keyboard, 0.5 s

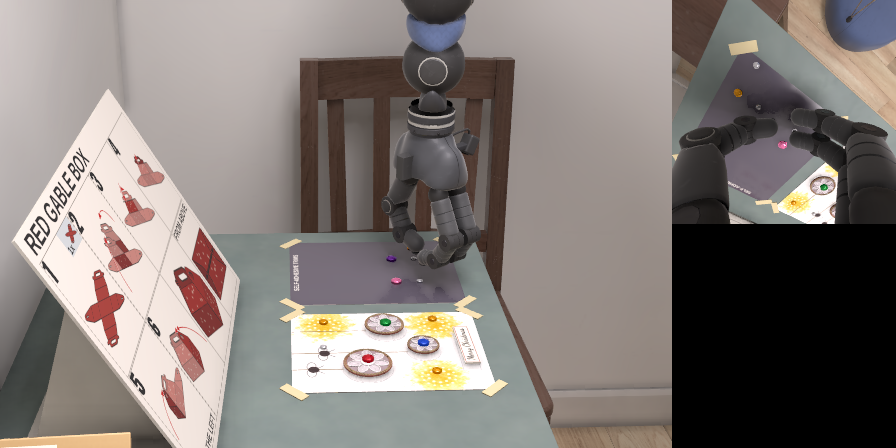R 125 599 1202, 1 100 1, 59 0 -80, 14, tips 0 -19 159, 15 17 160, -15 18 160. Base. Camera 1426, 0 42 91, 100 -1 0

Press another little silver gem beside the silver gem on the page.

> a11 f14 s28 q1
